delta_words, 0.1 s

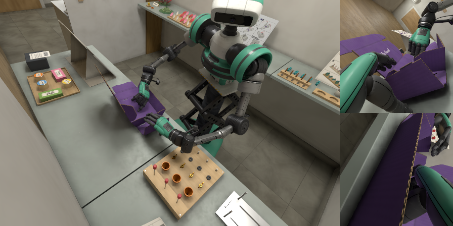R -125 739 738, -63 70 -34, 46 -2 -89, 59, tips 15 -3 125, 15 98 125, 6 43 74, -10 40 66, -22 39 59. L -2 694 557, -51 73 45, 54 68 -49, 96, tips 15 10 123, 21 -104 125, 4 -105 125, -13 -105 122, -28 -103 103. Base. Camera 1574, 8 73 68, 99 -11 0

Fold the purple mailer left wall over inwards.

R right 1 down 9 near 1 tipnear 1 tipright 2 close 14t520507500i500500500m500500500r500500499l500500499 L left 4 down 3 away 14 tipaway 0t500501500i500500500m500500500r500500500l500500500 B500500500
